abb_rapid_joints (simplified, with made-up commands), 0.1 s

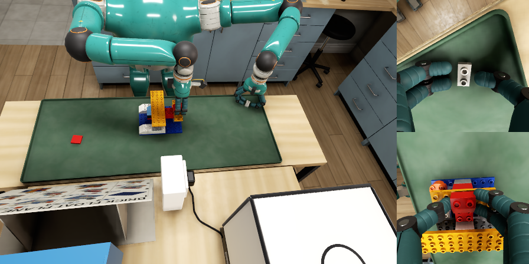R joints 133 31 -76 82 -75 96 -99, 479 67 90, 0 -2 -100, 100 -1 0, 26, tips 0 -22 145, 12 22 146, -12 22 146. L joints 136 107 -110 122 -79 79 97, 416 373 3, 1 -1 -100, 52 85 0, 26, tips 0 22 129, 12 -21 130, -12 -21 131. Torso joints 357. Base. Camera 1027 -29 778, -52 18 -83, 15 98 12
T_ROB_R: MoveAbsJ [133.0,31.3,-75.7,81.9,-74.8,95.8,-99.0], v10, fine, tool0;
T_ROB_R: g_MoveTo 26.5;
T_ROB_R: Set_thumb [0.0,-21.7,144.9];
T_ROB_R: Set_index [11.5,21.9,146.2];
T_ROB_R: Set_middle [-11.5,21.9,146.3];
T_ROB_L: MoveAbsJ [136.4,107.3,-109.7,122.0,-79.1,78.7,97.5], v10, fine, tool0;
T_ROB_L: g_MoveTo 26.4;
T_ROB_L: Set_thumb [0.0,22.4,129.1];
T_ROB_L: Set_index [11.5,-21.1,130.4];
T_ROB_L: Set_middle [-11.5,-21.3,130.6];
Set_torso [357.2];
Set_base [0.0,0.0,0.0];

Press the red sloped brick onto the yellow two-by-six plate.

T_ROB_R: MoveAbsJ [132.9,31.1,-75.8,81.3,-74.9,95.8,-99.5], v30, fine, tool0;
T_ROB_R: g_MoveTo 11.5;
T_ROB_R: Set_thumb [0.0,-9.7,140.9];
T_ROB_R: Set_index [11.5,11.0,143.1];
T_ROB_R: Set_middle [-11.5,10.9,143.2];
T_ROB_L: MoveAbsJ [136.1,107.2,-110.0,122.2,-79.6,78.1,97.8], v20, fine, tool0;
T_ROB_L: g_MoveTo 29.9;
T_ROB_L: Set_thumb [0.0,22.4,129.0];
T_ROB_L: Set_index [11.5,-26.0,133.7];
T_ROB_L: Set_middle [-11.5,-22.3,132.0];
Set_base [0.1,0.0,0.0];
